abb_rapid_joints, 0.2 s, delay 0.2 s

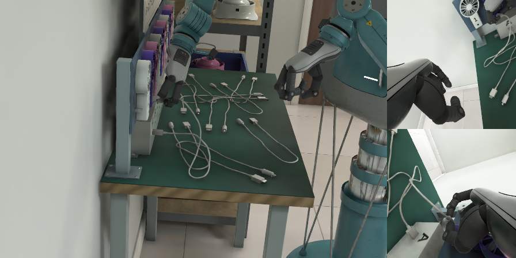R joints 109 25 -133 83 62 -15 15, 636 -135 134, 40 -20 -89, 44 90 0, 0, tips 16 36 106, 26 55 107, 6 45 62. L joints 51 31 -46 132 27 -111 59, 446 138 211, 0 0 -100, -100 0 0, 13, tips 18 -27 106, 17 -67 107, 6 -43 75. Torso joints 291. Base. Camera 1181 1011 605, -45 -80 -39, -88 46 6
T_ROB_R: MoveAbsJ [108.6,25.3,-132.9,82.9,62.2,-15.1,15.3], vmax, fine, tool0;
T_ROB_R: g_MoveTo 0.0;
T_ROB_R: Set_thumb [16.4,36.1,105.6];
T_ROB_R: Set_index [25.6,54.5,107.4];
T_ROB_R: Set_middle [6.4,45.1,62.1];
T_ROB_L: MoveAbsJ [51.0,31.0,-46.2,132.4,27.4,-110.8,59.4], vmax, fine, tool0;
T_ROB_L: g_MoveTo 13.4;
T_ROB_L: Set_thumb [17.8,-26.7,106.1];
T_ROB_L: Set_index [17.4,-66.8,107.4];
T_ROB_L: Set_middle [6.2,-43.4,74.5];
Set_torso [291.1];
Set_base [0.0,0.0,0.0];

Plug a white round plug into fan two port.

T_ROB_R: MoveAbsJ [108.0,25.3,-132.5,80.7,68.4,-14.3,8.5], vmax, fine, tool0;
T_ROB_R: Set_thumb [19.0,46.4,100.7];
T_ROB_R: Set_index [20.9,44.8,100.4];
T_ROB_R: Set_middle [6.4,45.7,61.3];
T_ROB_L: MoveAbsJ [51.2,30.8,-46.3,132.2,27.4,-111.0,59.4], vmax, fine, tool0;
T_ROB_L: Set_thumb [17.4,-27.1,106.1];
T_ROB_L: Set_middle [6.2,-43.7,74.3];
